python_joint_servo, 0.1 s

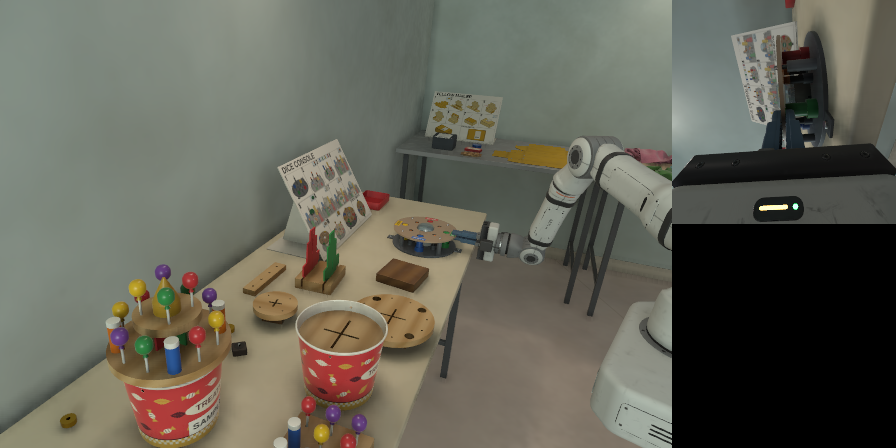R joints 46 75 82 116 80 -69, 675 -345 52, 96 29 1, 1 1 -100, 5. Torso joints 501. Base. Camera 114 943 642, 58 -72 -39, -77 -64 4
arm.servo_j([0.796, 1.310, 1.434, 2.019, 1.398, -1.210])
arm.gripper.move(0.005)
torso.move(0.501)
base.move(0.000, 0.000, 0.000)

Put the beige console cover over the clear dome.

arm.servo_j([0.796, 1.324, 1.426, 2.022, 1.406, -1.216])
arm.gripper.move(0.000)
